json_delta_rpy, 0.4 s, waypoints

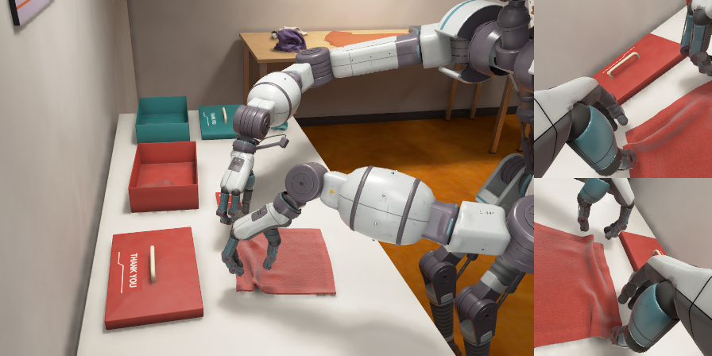R 831 -77 69, -4 -2 -100, 73 68 -4, 42, tips 21 27 153, 30 89 155, 6 89 155. L 862 141 70, -1 0 -100, -98 21 1, 44, tips 21 -26 153, 30 -90 154, 5 -91 154. Base. Camera 1150 1022 789, -30 -83 -47, -94 33 2

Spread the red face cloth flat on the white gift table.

{"right": {"position": {"x": -4.2, "y": -1.1, "z": -4.6}, "rotation": {"roll": -2.3, "pitch": 1.5, "yaw": -27.7}, "thumb": {"thumb_x": 0.1, "thumb_y": -0.1, "thumb_z": 0.0}, "index": {"index_x": 0.0, "index_y": -0.6, "index_z": 0.0}, "middle": {"middle_x": 0.0, "middle_y": 0.1, "middle_z": 0.0}}, "left": {"position": {"x": 1.3, "y": -4.4, "z": -6.5}, "rotation": {"roll": 0.7, "pitch": 4.5, "yaw": -3.1}, "grip": 0.36, "thumb": {"thumb_x": 0.5, "thumb_y": -1.9, "thumb_z": 0.0}, "index": {"index_x": 0.0, "index_y": 0.9, "index_z": 1.0}, "middle": {"middle_x": 0.0, "middle_y": 0.7, "middle_z": 0.0}}}
